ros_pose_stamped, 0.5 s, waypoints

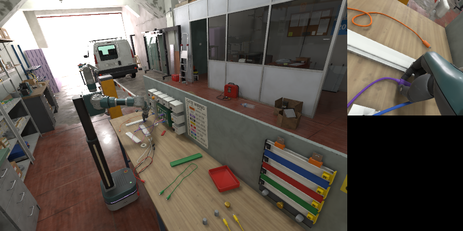R 477 38 883, -15 1 -99, 20 98 -2, 1, tips 15 37 124, 15 61 125, 7 45 63, -10 43 56, -22 42 51. Base. Camera 2 -1700 1763, 40 81 -44, 86 -49 -11
pose: {position: {x: 0.4769, y: 0.0377, z: 0.8831}, orientation: {x: -0.100, y: -0.992, z: 0.003, w: 0.073}}
gripper: {position: 0.0010}
thumb: {thumb_x: 0.0148, thumb_y: 0.0369, thumb_z: 0.1240}
index: {index_x: 0.0155, index_y: 0.0608, index_z: 0.1252}
middle: {middle_x: 0.0067, middle_y: 0.0450, middle_z: 0.0627}
ring: {ring_x: -0.0098, ring_y: 0.0434, ring_z: 0.0555}
little: {little_x: -0.0221, little_y: 0.0422, little_z: 0.0505}
base: {forward: 0.0000, left: 0.0000, turn_left: 0.000}

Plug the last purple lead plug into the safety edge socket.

pose: {position: {x: 0.4820, y: 0.0367, z: 0.8763}, orientation: {x: -0.100, y: -0.993, z: 0.002, w: 0.070}}
gripper: {position: 0.0000}
thumb: {thumb_x: 0.0171, thumb_y: 0.0547, thumb_z: 0.1171}
index: {index_x: 0.0183, index_y: 0.0428, index_z: 0.1184}
middle: {middle_x: 0.0066, middle_y: 0.0445, middle_z: 0.0630}
ring: {ring_x: -0.0100, ring_y: 0.0427, ring_z: 0.0558}
little: {little_x: -0.0215, little_y: 0.0417, little_z: 0.0508}
base: {forward: 0.0002, left: -0.0001, turn_left: 0.001}
